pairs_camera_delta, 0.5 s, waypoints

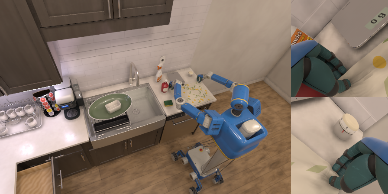R 686 -204 2250, -7 64 77, -37 -73 58, 9, tips 15 33 124, 21 60 125, 4 56 125. L 318 -109 2138, -7 64 77, 37 73 -57, 13, tips 15 -32 124, 21 -61 125, 4 -58 125. Base. Camera 2475, 7 -64 -77

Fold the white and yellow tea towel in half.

R: position x=+1 y=+5 z=+1 rotation rx=-0.1 ry=+0.0 rz=+0.0 grip=-9 thumb thumb_x=+1 thumb_y=+7 thumb_z=+1 index index_x=+0 index_y=-10 index_z=+0 middle middle_x=+0 middle_y=-8 middle_z=+0 | L: position x=+1 y=+6 z=+0 rotation rx=-0.2 ry=+0.0 rz=-0.1 grip=-13 thumb thumb_x=-1 thumb_y=-7 thumb_z=+0 index index_x=+0 index_y=+8 index_z=+0 middle middle_x=+0 middle_y=+9 middle_z=+0 | base forward=+0 left=+0 turn_left=+0.0
